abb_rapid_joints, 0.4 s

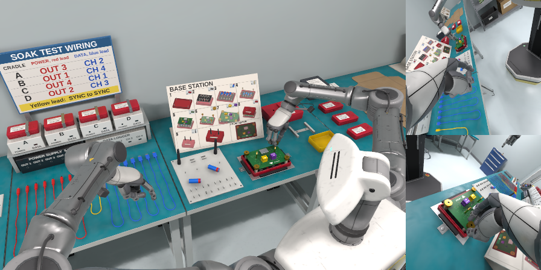R joints 73 75 -76 86 133 -71 -80, 613 -375 63, 0 0 -100, -12 99 0, 14, tips 16 34 134, 26 65 135, 7 64 135, -11 46 60. L joints 113 91 -101 118 134 -64 -49, 512 321 231, 0 14 -99, -6 99 14, 0, tips 27 -85 102, 31 -119 131, 6 -44 70, -11 -41 63. Torso joints 625. Base. Camera -113 455 998, 65 -40 -65, -54 -84 -1
T_ROB_R: MoveAbsJ [72.7,74.7,-76.3,86.0,133.2,-70.9,-80.2], vmax, fine, tool0;
T_ROB_R: g_MoveTo 14.4;
T_ROB_R: Set_thumb [15.8,33.8,133.9];
T_ROB_R: Set_index [25.6,65.2,135.2];
T_ROB_R: Set_middle [6.6,63.6,135.3];
T_ROB_R: Set_ring [-11.1,46.2,60.4];
T_ROB_L: MoveAbsJ [112.9,91.2,-101.5,117.6,133.5,-63.7,-48.8], vmax, fine, tool0;
T_ROB_L: g_MoveTo 0.0;
T_ROB_L: Set_thumb [27.2,-85.3,102.3];
T_ROB_L: Set_index [31.2,-118.8,130.9];
T_ROB_L: Set_middle [5.6,-43.6,70.4];
T_ROB_L: Set_ring [-10.6,-41.1,63.3];
Set_torso [624.7];
Set_base [0.0,0.0,0.0];

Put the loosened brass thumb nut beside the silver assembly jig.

T_ROB_R: MoveAbsJ [75.8,84.4,-80.5,94.0,132.7,-57.7,-62.3], vmax, fine, tool0;
T_ROB_R: g_MoveTo 0.0;
T_ROB_R: Set_thumb [12.7,43.0,131.6];
T_ROB_R: Set_index [24.0,58.9,133.5];
T_ROB_R: Set_middle [6.6,61.5,134.6];
T_ROB_R: Set_ring [-11.1,45.7,60.6];
T_ROB_L: MoveAbsJ [113.0,91.3,-101.4,117.5,133.6,-63.9,-48.7], vmax, fine, tool0;
T_ROB_L: Set_thumb [27.3,-85.5,102.6];
T_ROB_L: Set_index [31.2,-119.0,130.9];
T_ROB_L: Set_middle [6.3,-43.3,69.6];
T_ROB_L: Set_ring [-10.5,-40.2,64.1];
Set_torso [623.3];
